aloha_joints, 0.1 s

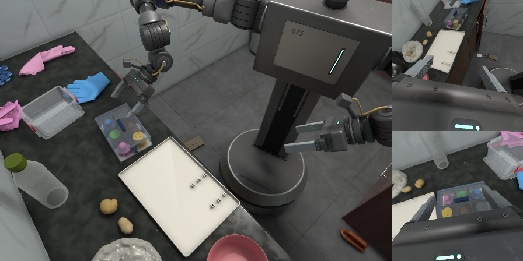R joints 111 76 -118 131 -64 -54 -21, 513 -502 169, 75 -33 -57, -40 -92 0, 110. L joints 83 42 -55 135 -63 1 -99, 433 61 283, 18 -78 -59, -92 7 -38, 110. Torso joints 692. Camera 896 26 848, -50 -30 -81, -51 86 0
[1.443, 0.730, -0.969, 2.352, -1.108, 0.022, -1.727, 1.00, 1.942, 1.330, -2.052, 2.294, -1.117, -0.942, -0.374, 1.00, 0.692]

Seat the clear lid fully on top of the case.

[1.449, 0.728, -0.967, 2.351, -1.110, 0.025, -1.722, 1.00, 2.071, 1.298, -2.051, 2.374, -1.355, -0.860, -0.155, 1.00, 0.690]
